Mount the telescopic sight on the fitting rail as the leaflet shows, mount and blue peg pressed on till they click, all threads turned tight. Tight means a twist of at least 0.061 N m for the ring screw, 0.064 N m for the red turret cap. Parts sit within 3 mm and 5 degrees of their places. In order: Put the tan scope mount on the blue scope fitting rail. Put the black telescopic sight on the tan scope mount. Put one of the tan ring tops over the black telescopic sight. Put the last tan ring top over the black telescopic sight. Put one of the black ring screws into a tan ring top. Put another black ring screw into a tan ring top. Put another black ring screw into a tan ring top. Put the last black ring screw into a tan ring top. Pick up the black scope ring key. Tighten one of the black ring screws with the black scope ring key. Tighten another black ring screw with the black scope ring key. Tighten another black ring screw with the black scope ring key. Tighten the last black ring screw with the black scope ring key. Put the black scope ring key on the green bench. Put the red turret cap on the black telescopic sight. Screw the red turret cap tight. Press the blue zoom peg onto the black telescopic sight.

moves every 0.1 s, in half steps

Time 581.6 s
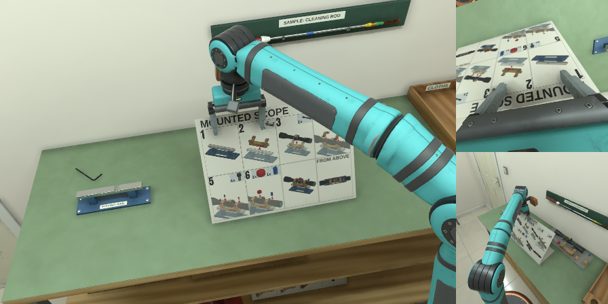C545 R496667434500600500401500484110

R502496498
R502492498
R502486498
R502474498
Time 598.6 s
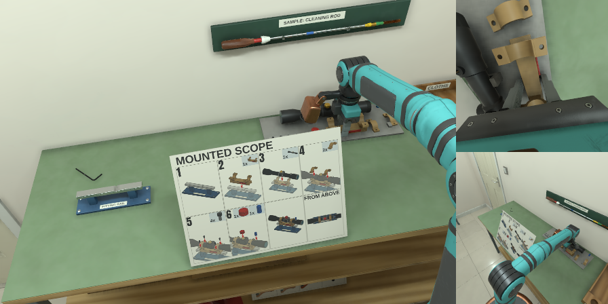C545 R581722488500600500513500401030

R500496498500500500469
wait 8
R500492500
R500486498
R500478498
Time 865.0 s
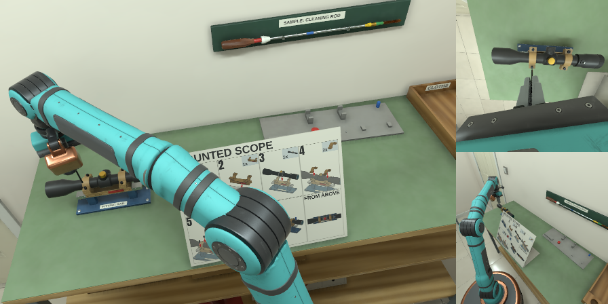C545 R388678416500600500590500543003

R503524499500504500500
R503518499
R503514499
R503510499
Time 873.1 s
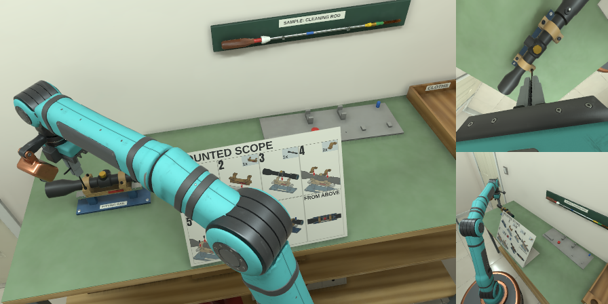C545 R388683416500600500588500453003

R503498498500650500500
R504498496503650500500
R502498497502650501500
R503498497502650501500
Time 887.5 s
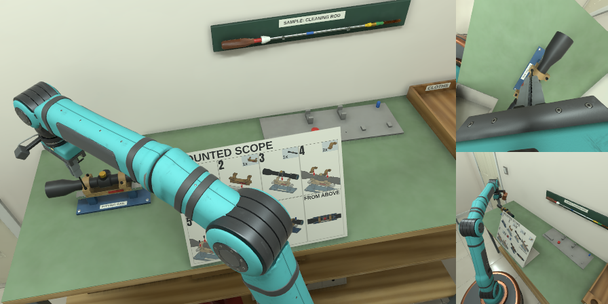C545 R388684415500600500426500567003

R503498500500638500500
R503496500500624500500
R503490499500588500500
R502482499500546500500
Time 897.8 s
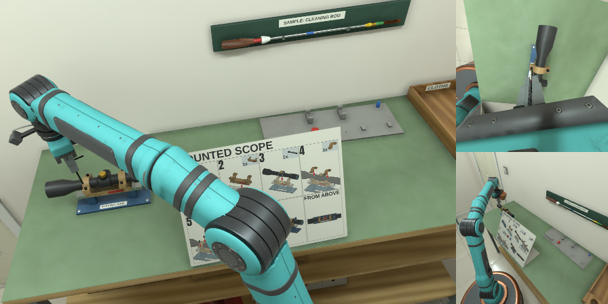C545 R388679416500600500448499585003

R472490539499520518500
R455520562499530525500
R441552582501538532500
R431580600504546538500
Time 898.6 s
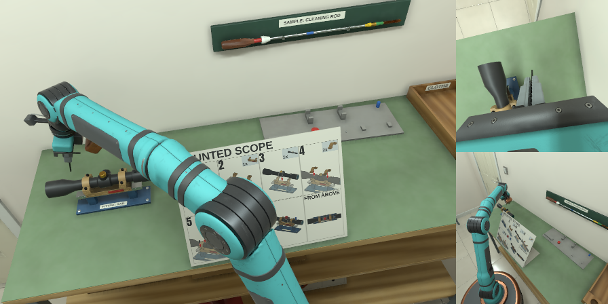C545 R369696442468594510490486599003

R445578589513544533500
R461558565512532524500
R472538545509524518500
R486520523
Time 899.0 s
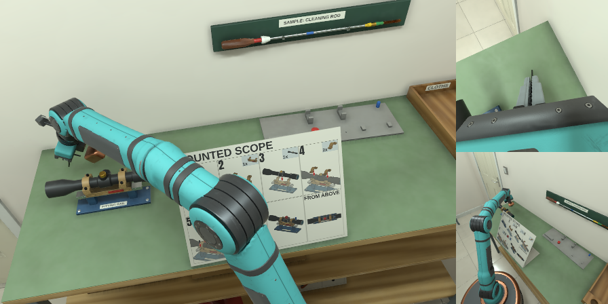C545 R361707454458587523513480597003

R493508511
hold
hold
hold
hold
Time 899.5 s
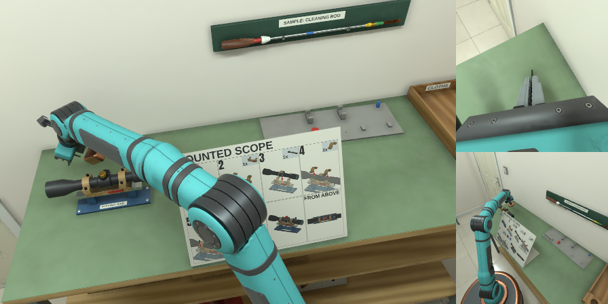C545 R360709456457586526516479597003

R502502500500500500508
R504508499
R508514499499502496500
R516518497498502490500
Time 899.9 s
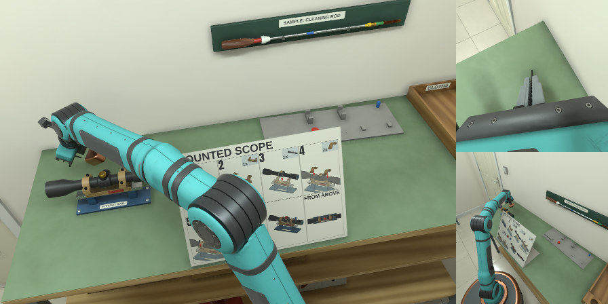C545 R360711456457587526516479596004

R524520496497504482500
R530520497496504476500
R534522498495506472500
R535524500495506470500
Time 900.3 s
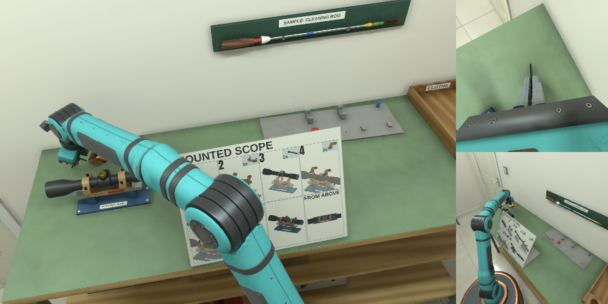C545 R365714456469592525516479596004

R535526500495506470500
R535526500495506470500
R533528501495506470500
R531528501495506470500
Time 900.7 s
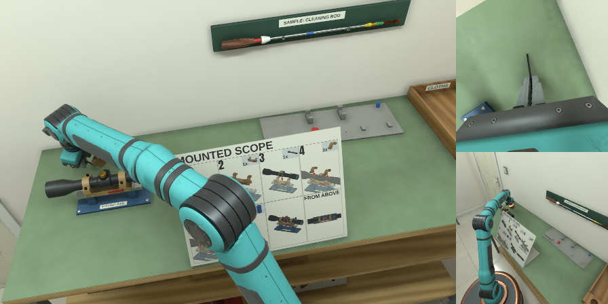C545 R370718456484596523516479596004

R529528501495506470500
R526526500495506472500
R522522500496506476500
R516516499497504480510
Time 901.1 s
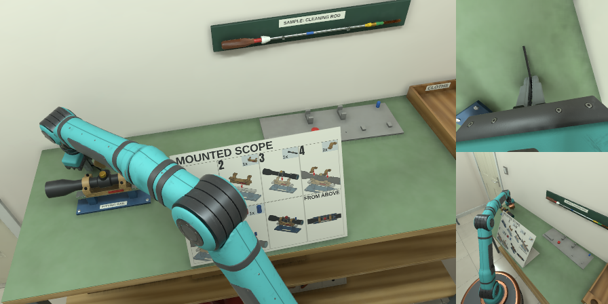C545 R373723456499598521516479596004

R512508500498504488504
R508506499499502492513
R504500497497500496500
R501496496496500499513
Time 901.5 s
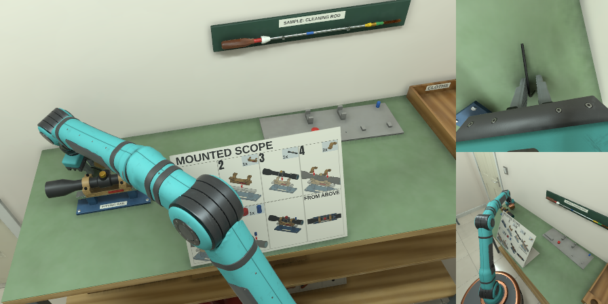C545 R374724456503598520516480597028

R501496494490500502500
R501496494487500504510
R501496492483500505500
R501498492480500503511
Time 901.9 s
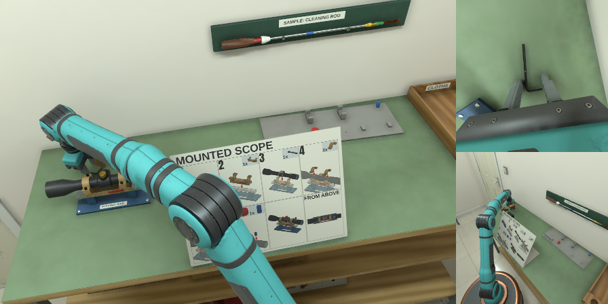C545 R374724455502599513517487598049

R501498492480500503500
R501498492480500503505
R501496494484500503500
R501496494488500502500
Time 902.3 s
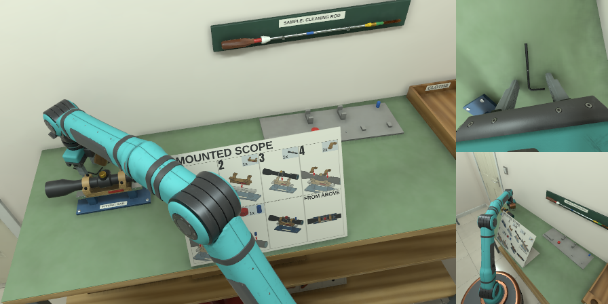C545 R374724454500600503517497599055

R501498496492500501500
hold
hold
hold
R502492498
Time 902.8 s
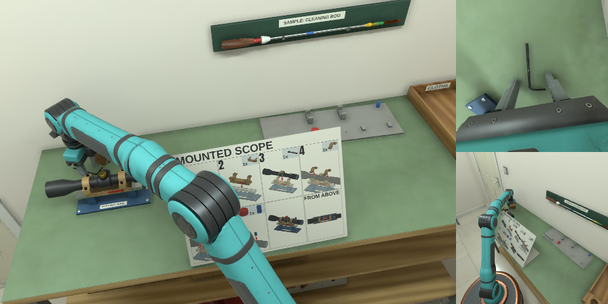C545 R374724454500600500517500599055

R502486498
R502474498
R502460498500498500497
R503438495500496500500
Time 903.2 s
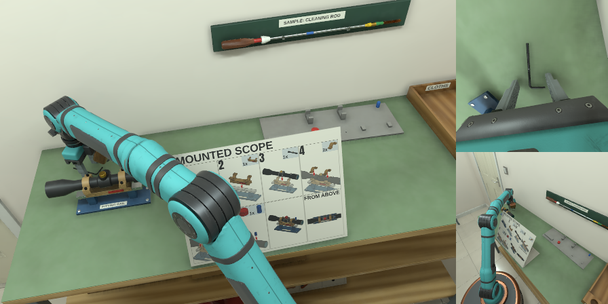C545 R374722454500600500517500599052

R503416493500492500497
R503392491500488502500
R504376489500484500497
R505374489500482500500
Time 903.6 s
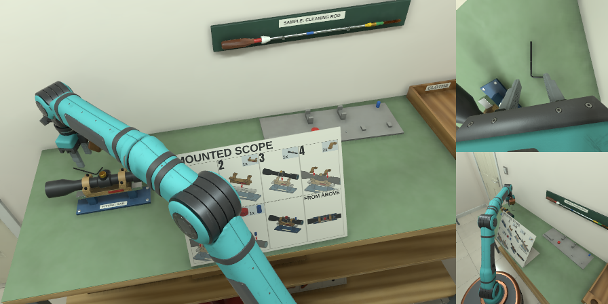C545 R374707453500600500511500599046

R505384489500482500497
R503410490500486500500
R504434492500490500500
R502462494500494500500
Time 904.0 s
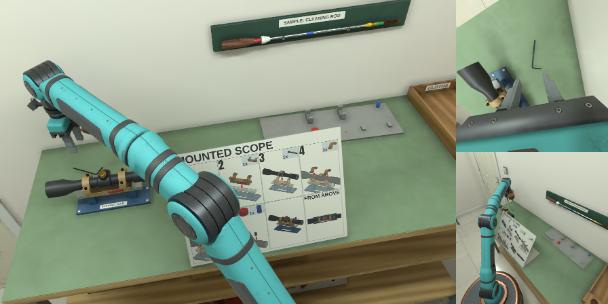C545 R374691452500600500503500600043

hold
R502490498
hold
hold
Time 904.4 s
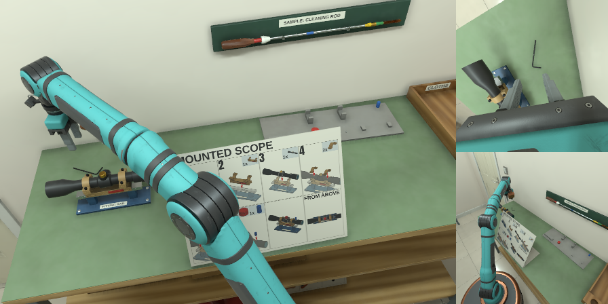C545 R374689452500600500501500600043

hold
B500499500
B500493500
B500481500
B500467500
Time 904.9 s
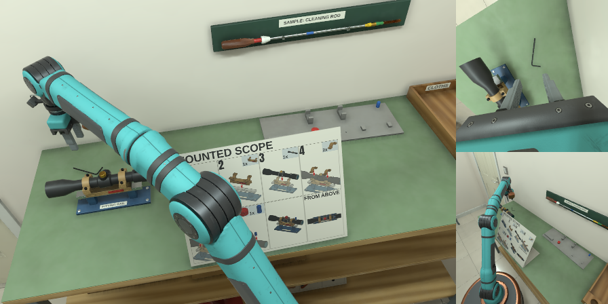C545 R375690452500600500501500600043

B500455501
B500446501
B500440501
B500436500
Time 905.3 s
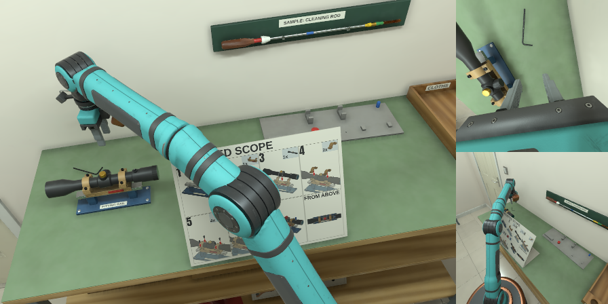C545 R398689455500600500501500600043

B501436500
B501439500
B500445500
B500454500
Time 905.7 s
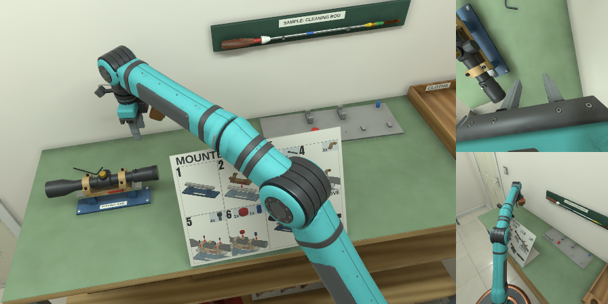C545 R424689460500600500501500600043

B500465500
B500479500
B500492500
hold
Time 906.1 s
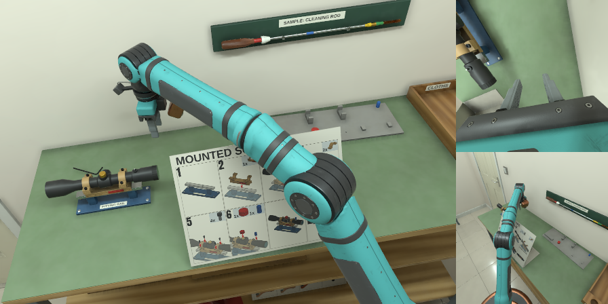C545 R434689461500600500501500600043

hold
hold
hold
R504496498
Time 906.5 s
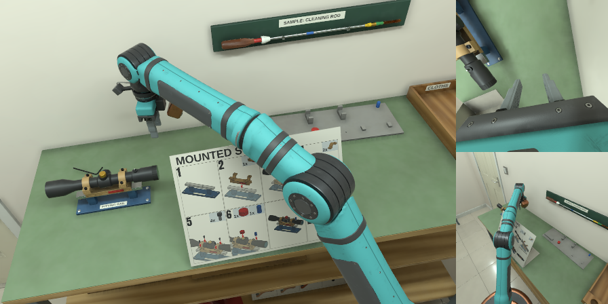C545 R434689461500600500501500600043

hold
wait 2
R502492498
R502488498
R504478498
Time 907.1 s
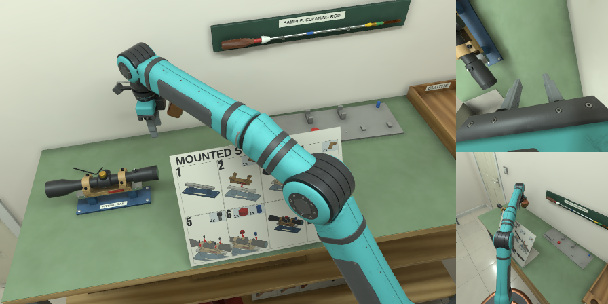C545 R434689461500600500501500600043

R506472500
R518468502500498500500
R534468506500496500500
R560476512500494500500
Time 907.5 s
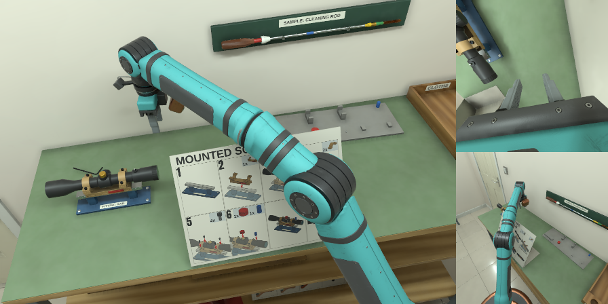C545 R436684462500600500500500600043

R588488516500492500500
R616504523500488500500
R640518526500486500500
R655526529500484500500
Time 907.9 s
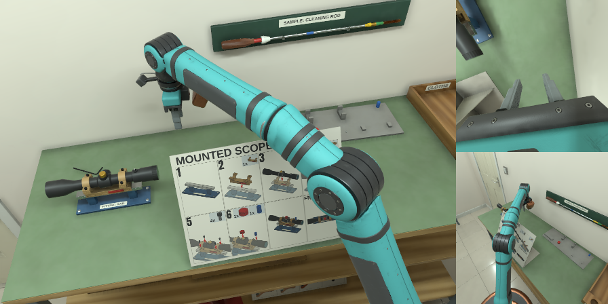C545 R454685466500600500493500600043

R663532531500484500500
R666534533502482500500
R665534535502482500500
R667534533502482500500
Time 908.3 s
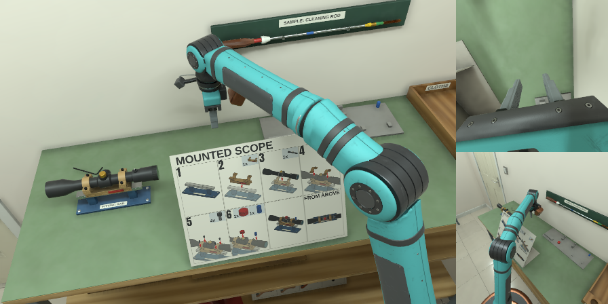C545 R480691471499600500484500599043

R667534533500482498500
R667534532500484498500
R667536534500484498500
R667536532500484498500
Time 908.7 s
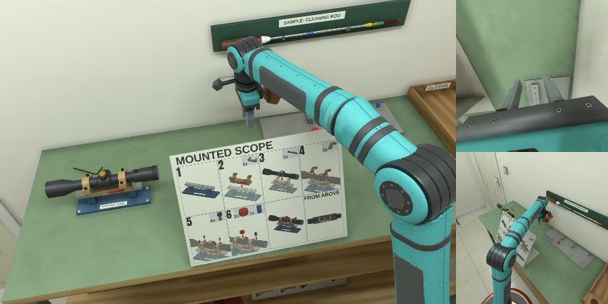C545 R506697477499600500475500597043

R667534533502482500500
R665534533500482500500
R665534533502482499500
R662534532501484498500
